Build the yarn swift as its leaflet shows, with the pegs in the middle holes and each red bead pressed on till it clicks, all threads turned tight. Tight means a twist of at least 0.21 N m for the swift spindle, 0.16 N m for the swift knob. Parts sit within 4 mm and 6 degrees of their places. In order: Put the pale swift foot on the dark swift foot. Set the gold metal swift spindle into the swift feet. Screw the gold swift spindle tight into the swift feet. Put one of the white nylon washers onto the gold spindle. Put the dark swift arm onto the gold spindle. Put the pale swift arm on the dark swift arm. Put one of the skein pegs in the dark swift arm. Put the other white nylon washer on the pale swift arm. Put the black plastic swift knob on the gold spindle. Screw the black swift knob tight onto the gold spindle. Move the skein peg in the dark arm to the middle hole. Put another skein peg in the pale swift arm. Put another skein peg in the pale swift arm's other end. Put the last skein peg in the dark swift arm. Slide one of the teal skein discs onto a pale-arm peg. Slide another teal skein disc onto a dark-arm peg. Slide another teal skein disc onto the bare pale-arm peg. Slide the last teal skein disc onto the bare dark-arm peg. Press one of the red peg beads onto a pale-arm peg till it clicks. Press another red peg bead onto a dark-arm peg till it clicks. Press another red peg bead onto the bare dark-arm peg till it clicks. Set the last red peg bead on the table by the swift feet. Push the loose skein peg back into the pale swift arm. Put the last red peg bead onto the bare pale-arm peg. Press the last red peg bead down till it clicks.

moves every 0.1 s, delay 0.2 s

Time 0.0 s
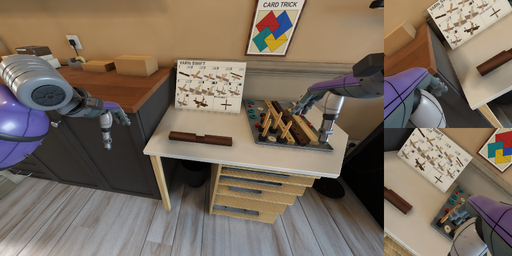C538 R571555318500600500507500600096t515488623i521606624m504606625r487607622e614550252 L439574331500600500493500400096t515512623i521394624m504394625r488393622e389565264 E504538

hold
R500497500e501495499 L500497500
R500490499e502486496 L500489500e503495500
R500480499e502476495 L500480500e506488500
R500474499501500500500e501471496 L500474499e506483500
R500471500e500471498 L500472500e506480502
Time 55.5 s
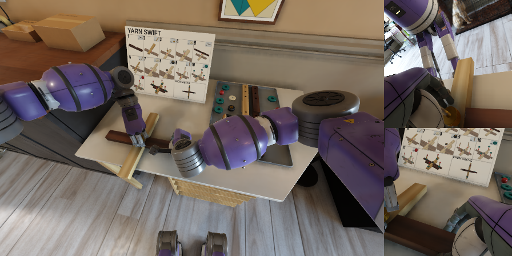C554 R478624311459591509521500598035t515523624i521572625m504573625r488569621e564558292 L446619317499600500454500589037t515479624i524428626m506427626r490460566e403549284 E502554

L500500500501448500500
L500500499501447499500e468493463
L499500499501447499500
L500500500501450499500
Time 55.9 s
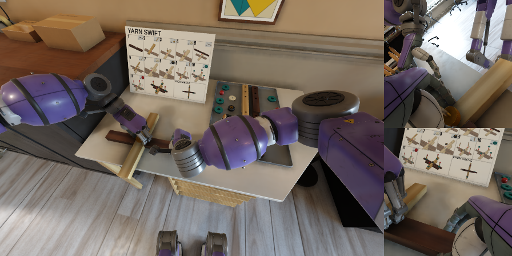C554 R478624311459591509521500598035t515523624i521572625m504573625r488569621e563558292 L446620318499600500406499533037t515479624i524427626m506427626r490460566e391548272 E502554

L500500500501455499500
L500500499501458500500
L501500499501463500500
L502500499500464499500
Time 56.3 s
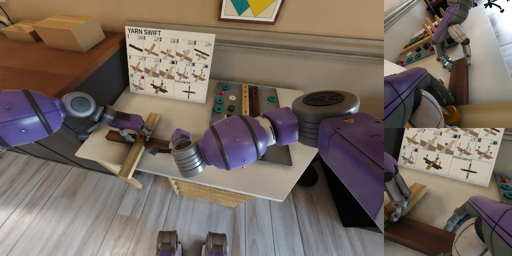C554 R478624311459591509521500598035t515523624i521572625m504573625r488569621e564558292 L446620318499600500406499466037t515480624i524427626m506427626r490460566e381545259 E502554

L501500499500464499500t500495500i500506500m500506500e496508487
L501500500500463500500t500490500i500512500m500512500e498518487
L500499501501463500500t500488500i500513500m500513500
L500499501501473500500t500489500i499507500m500501499
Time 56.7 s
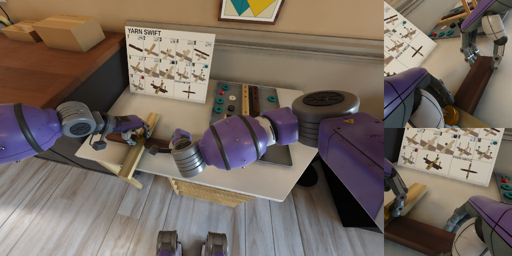C554 R478624311459591509521500598035t515523624i521572625m504573625r488569621e564558292 L446620317499600499435499424032t515477624i524430626m506430626r490460566e378545253 E502554

Lt501496499i499503499m499505497
L499500500500497500500t503482494i498509496m499512494r500500498
L499500501500501500500t504474490i498513495m499517494r500500497
L499501500500513500500i498513495
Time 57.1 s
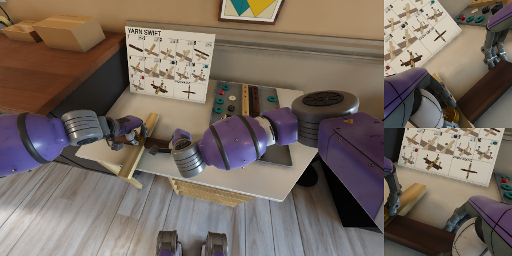C554 R478624311459591509521500598035t515523624i521572625m504573625r488569621e563558292 L446619317500600500461500408024t514473625i524436626m506433626r490460566e379550251 E502554

L500501499500529500500t503473490i498513495r500500497e498487503
L500501499500537500500t502472490i497514495m500516494r500500497e500482509
L500501500500536500500t502469488i497516495m500518493
L499501500500535500500t503466486i497518494m499519492r500500497
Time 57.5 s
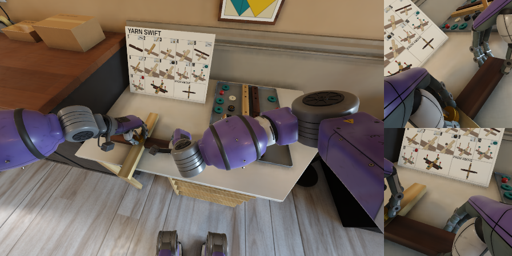C554 R478624311459591509521500598035t515523624i521572625m504573625r488569621e564558292 L446619317500600500434500425021t516472624i524438625m506435626r490460562e378545253 E502554

L499502500500536500500t503464484i497518493m498520491
L500502501499537500500r500499497
L500501501499541500500t502464484m500519491e513506523
L500501501500547500500
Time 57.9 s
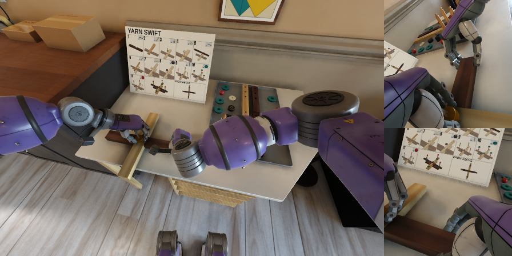C554 R478624311459591509521500598035t515523624i521572625m504573625r488569621e563558292 L446620317500600500408500460020t517472624i525438625m505436626r490460559e379544256 E502554

L500501501500551500500t500465484r500499498
L501501500500553500500e528509537
L501501500499553500500
L501501500499554501500
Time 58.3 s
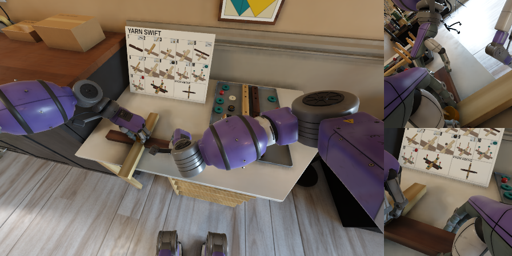C554 R478624311459591509521500598035t515523624i521572625m504573625r488569621e564558292 L446620318500600501403500525020t517472624i525439625m506436626r490458556e386547266 E502554

Rt503523494m500492498r500498500 L501501500500554501500e535503534
L502501500500553501500e534497531
L502501500500553501500
L502501499500552501500t499464484m500518492r499499500e528496521
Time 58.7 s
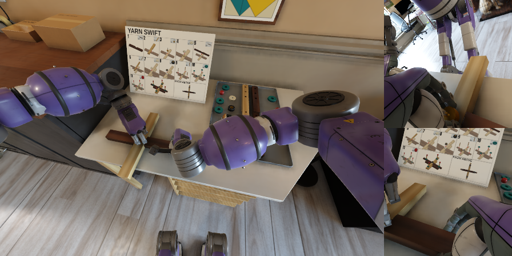C554 R478624311459591509521500598035t515523624i521572625m504573625r487569621e564558292 L446620318501600501447500585020t517472624i525439625m506436626r490458556e398549280 E502554

L501501499500553501500t499477493i497510497m500511496r500499500
L501501499500553501500t500496499i499502499m500502499r501500500
L501501499500546502500t500501500i500499500m499500500r501501500e515495510
L501501499500527502500t500501500i500499500m500498500r500501500
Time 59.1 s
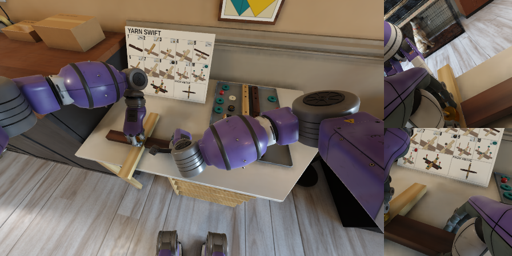C554 R478624311459591509521500598035t515523624i521572625m504573625r487568622e564558292 L445620318501600500526499597021t518473624i525438625m506436626r490457556e411547290 E502554

L501501500500510501500t499501500i500498500m500497500
Lt499501500i500498500m500497500
Lt498505500i500491500m500493500r500501503
L500500499500497500500t497506500i499489500r500501505
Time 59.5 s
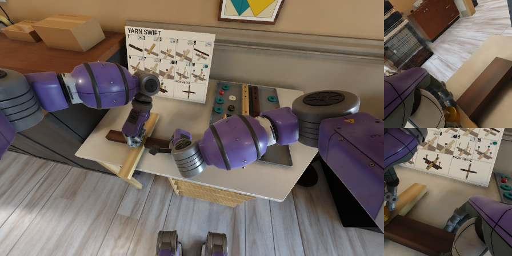C554 R478624311459591509521500598035t515523624i521572625m504573625r487568622e564558292 L446620318500600500549500587026t519476625i526436625m506433626r490458556e413546291 E502554

L500500500500481500500t497504500i498492500m500494500r500500507
L500499500500462500500t498501500i498498500m500498500r500501506
L499499500500450500500t499499500r500501505e485504491
L500499500500448500500
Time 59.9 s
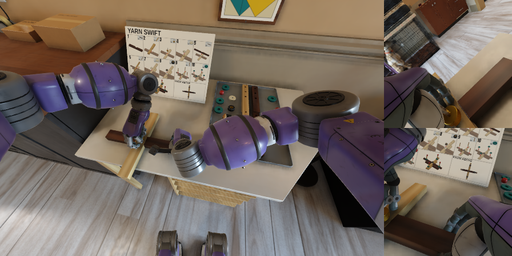C554 R478624311459591509521500598035t515523624i521572625m504573625r487568622e563558292 L446620318500600500533500595040t516481625i524426625m506427626r490459562e412546291 E502554

L500499500500447500500r500500502
L499500500500448500500e471502478
L499500500500448500500
L500500500500448499500
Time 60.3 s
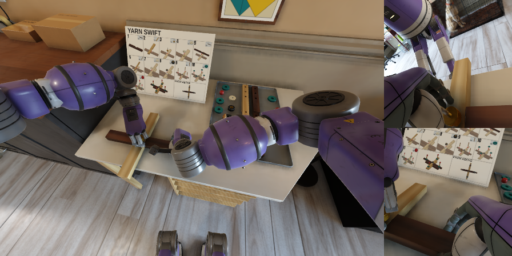C554 R478624311459591509521500598035t515523624i521572625m504573625r487568622e564558292 L446619317499600500460500592038t515480625i524427625m506427626r490460566e405548285 E502554

L500500500501448499500e467495467
L500500500501448499500
L500500500501447500500
L500500499500449499500
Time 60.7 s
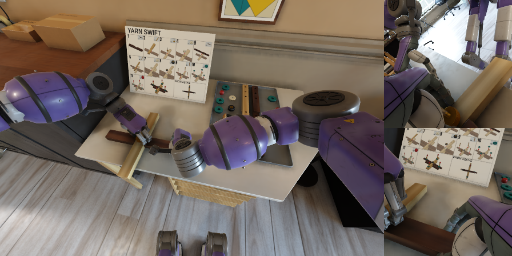C554 R478624311459591509521500598035t515523624i521572625m504573625r487568622e564558292 L446619318499600500408499540038t515480625i524427625m506427626r490460566e392548274 E502554

L500499499501452499500
L500500499501457500500e485488477
L500500500501462500500
Rt502522494i500488498r500497499 L501500499501465499500
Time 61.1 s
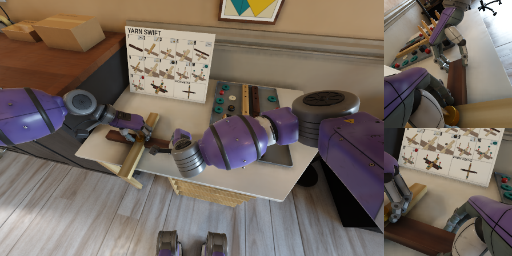C554 R478624311459591509521500598035t515523624i521572625m504573625r487568622e564558292 L446620318499600500404499471038t515480625i524427625m506427626r490460566e382545260 E502554

L501500499500466499500t500497500i500503500m500503500e494506485
L501500499500464499500t500491500i500508500m500509500e497516486
L500500500500462500500t500487500i500512500m500513500e500521489
L500499501501466500500t500488500i500512500m500512500
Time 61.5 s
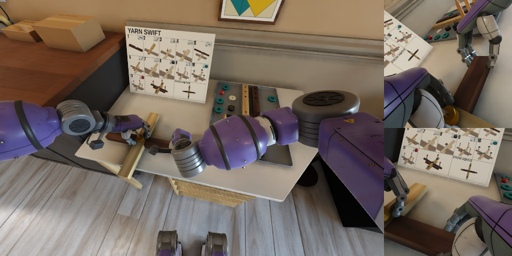C554 R478624311459591509521500598035t515523624i521572625m504573625r487568622e564558292 L446620317500600499430499429035t515478625i524429626m506428626r490460566e379543254 E502554

Rt502520495i500489498r500498500 L500500501501480500500t501495498i499501499m500503498r500500499
Lt503480493i498505497m500509494r500500497
L499501500t504472488i498508495m499512492
L499500500500506500500t503477492i499508497m499511495r500500497
